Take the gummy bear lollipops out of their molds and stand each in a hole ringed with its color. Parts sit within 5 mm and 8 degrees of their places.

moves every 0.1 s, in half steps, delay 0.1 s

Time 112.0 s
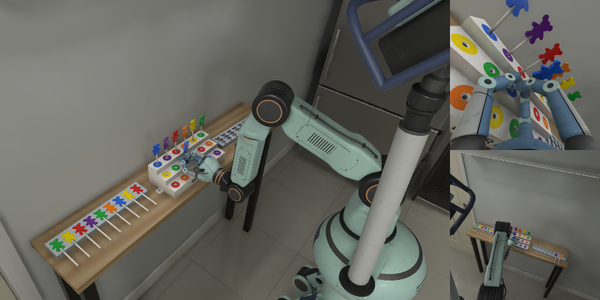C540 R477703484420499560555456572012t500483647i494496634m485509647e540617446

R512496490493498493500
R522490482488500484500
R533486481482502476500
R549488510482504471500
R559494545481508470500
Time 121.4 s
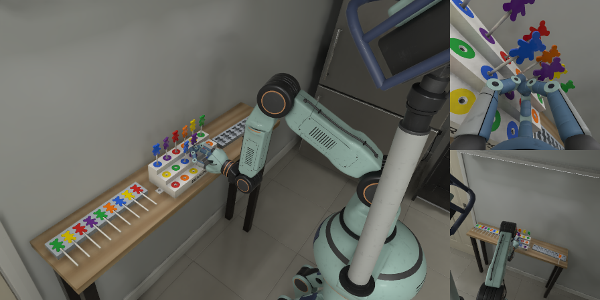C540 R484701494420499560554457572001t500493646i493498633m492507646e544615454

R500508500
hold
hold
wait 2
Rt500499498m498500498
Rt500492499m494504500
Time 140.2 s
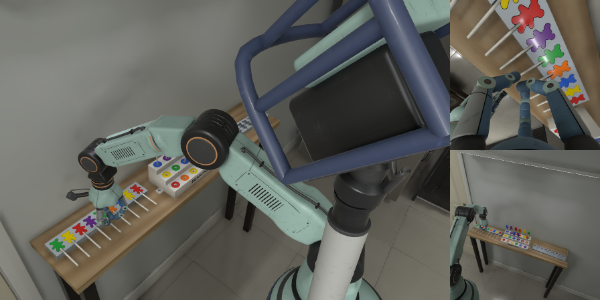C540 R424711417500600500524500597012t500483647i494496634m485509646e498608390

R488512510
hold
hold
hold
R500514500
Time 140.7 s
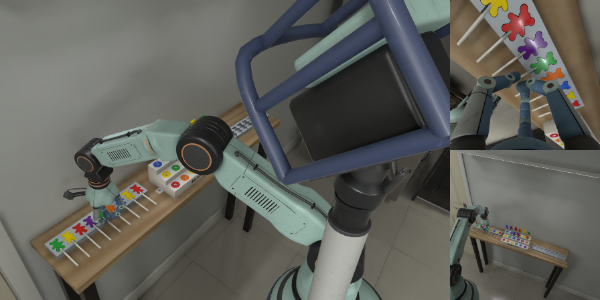C540 R421713418500600500523500597012t500483647i494496634m485509646e495614392

R502526499
R503530501
R500524500
R500518500
R500512500
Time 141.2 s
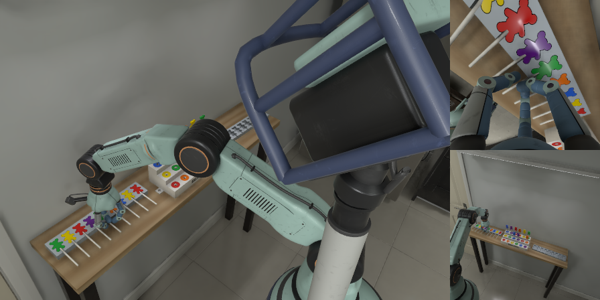C540 R421719419500600500523500597012t500483647i494496634m485509646e494616392

hold
R500502500
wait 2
Rt500514497m510494497
hold
Rt500513496m510494496
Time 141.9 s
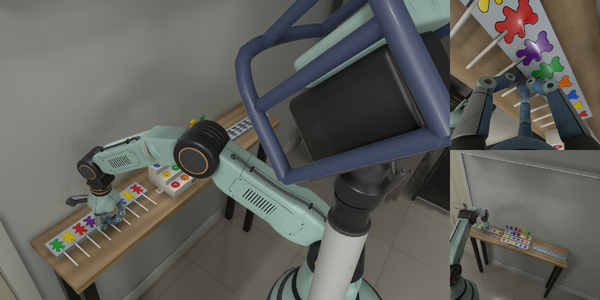C540 R421721419500600500523500597008t500486646i494496634m487508646e494617392

Rm511493495
Rm511492494
Rt500509496m510492494
R500500500t500514493
hold
Rt500513493
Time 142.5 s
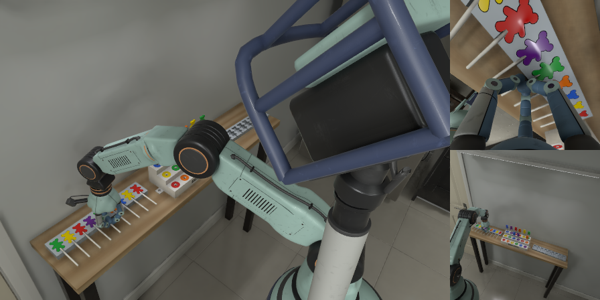C540 R422721418500600500523500597001t500492646i493498634m492507646e494617392

Rm509491494
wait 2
R500492500
R501482502502498499500
R501468502
R502458503501500502500
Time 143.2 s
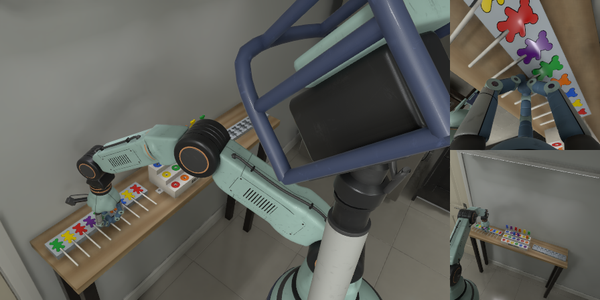C540 R422718419500600501522499598001t500493646i493499634m492507646e495615392

R522450519508498516500
R547450537516496530500
R572456551524496539500
R586466562527496542500
R588474561528496544500
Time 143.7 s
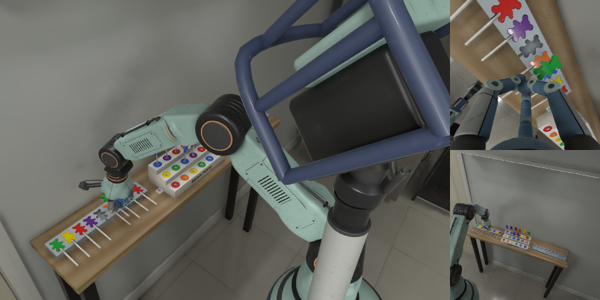C540 R430707426480597512521493598001t500493646i493499633m492507646e508596391

R582482555528498541500
R569484546526498538500
R556486540524500535500
R551486544525500532500
R554484551528502537500
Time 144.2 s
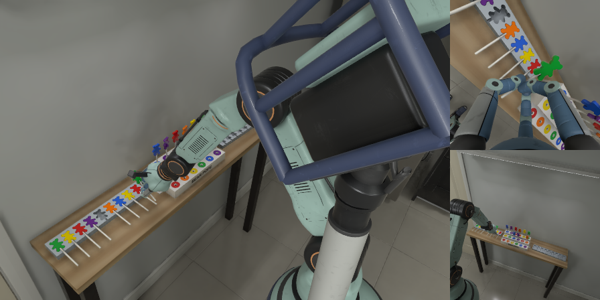C540 R451700442444575534525476594001t500493646i493499633m492507646e527581394

R553482554530502540500
R551484558533502541500
R545484561534504543500
R539486565534506543500
R533488567534506540500
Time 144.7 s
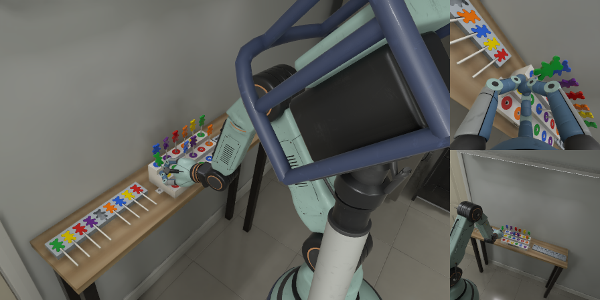C540 R463695458423538552539463584001t500493646i493499633m492507646e528590408

R529494565532506536500
R518498555526504531500
R509504544521504522500
R503506531514504515500
R500504514507502507500
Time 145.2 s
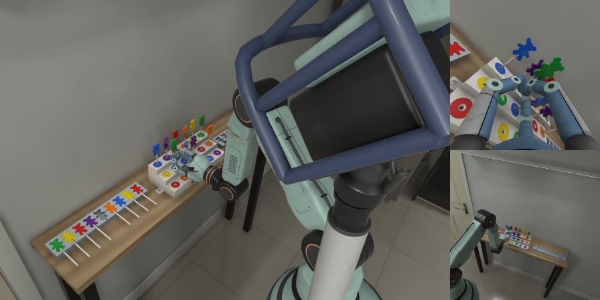C540 R469692472420504560552457573001t500493646i493499633m492507646e526604422

R499502503
hold
hold
R500502500
R501506502
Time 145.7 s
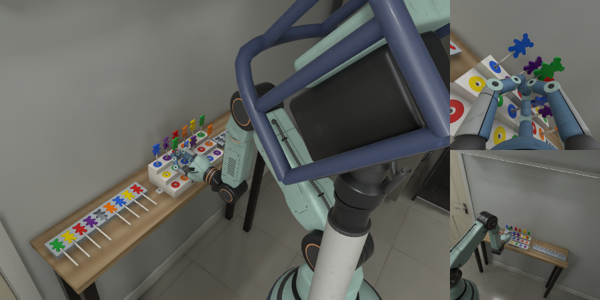C540 R469693474420500560554456572001t500493646i493499633m492507646e525607424

R502510503
R502510503499500503500
R501510502
R501512502498498501500
R501512502
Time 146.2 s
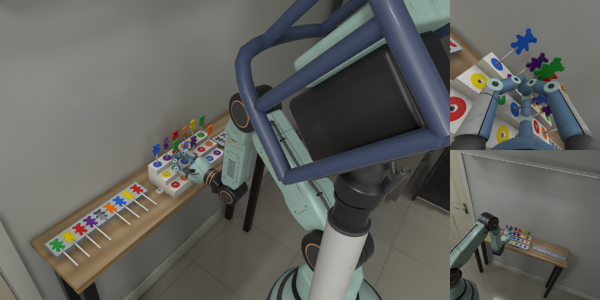C540 R469695475420499560555457572001t500493646i493499633m492507646e524610426

R501512502500500500500
R500510500
R500512500
R500512500
R500512500
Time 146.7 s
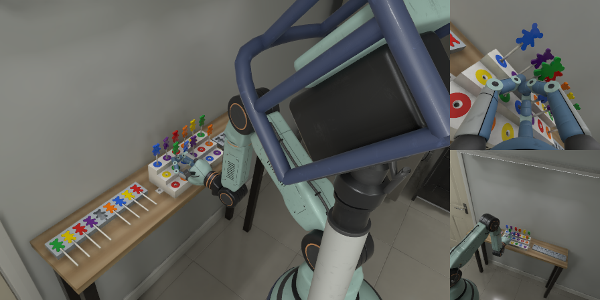C540 R469699475420499560554457572001t500493646i493499633m492507646e524613427

R500510500
R500512500
R500512500
R500510500
R500510500
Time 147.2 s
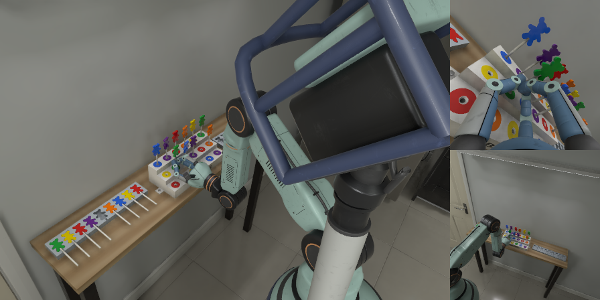C540 R469702475420499560554457572001t500493646i493499633m492507646e523616428

hold
hold
hold
Rt500492499m493504500
hold
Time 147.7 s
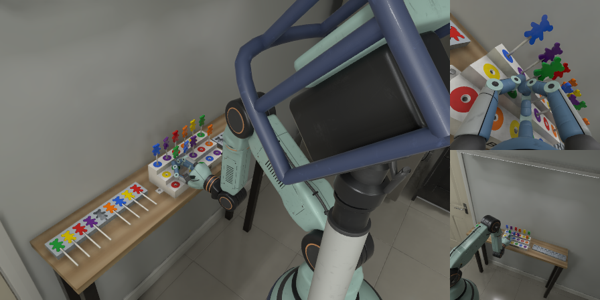C540 R469703475420499560554457572003t500492646i493498633m491508646e523617429

Rt500491498m494504499
Rt500493500m495502500
Rt500497502m498499501
hold
Rm501498501
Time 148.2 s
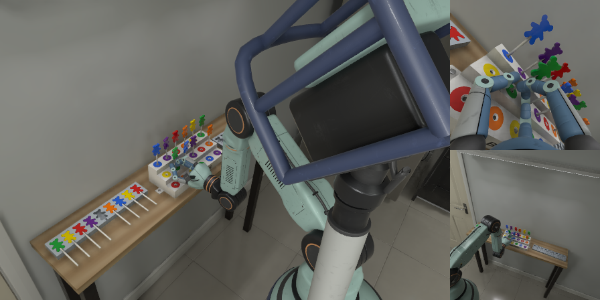C540 R469703475420499560554457572014t500482646i494496634m484510646e523617429

hold
Rt500501500
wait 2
R507498496498500497500
R512496490492500491500
R523490483488500484500
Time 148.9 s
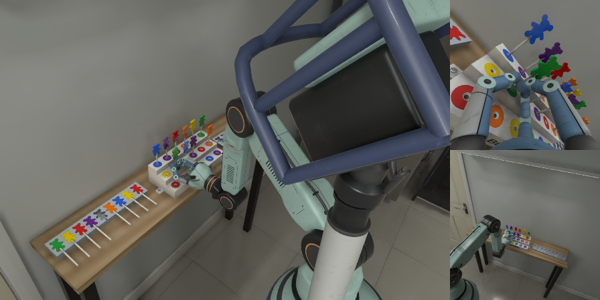C540 R470703474420502560554457573012t500483646i494496634m485509647e523616429

R528486477482500476500
R514486477478500469500
R493488478477502463500
R476492477473502458500
R467494474470502455500
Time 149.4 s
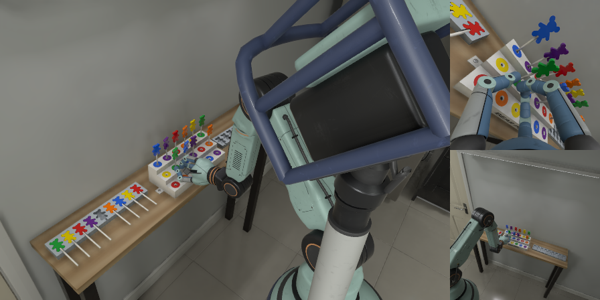C540 R473700469425533558543458580012t500483646i494496634m485509647e529597418

R460496471469502454500
R454498468467502455500
R446504463465502456500
R439510460464502454500
R434518454464500454500
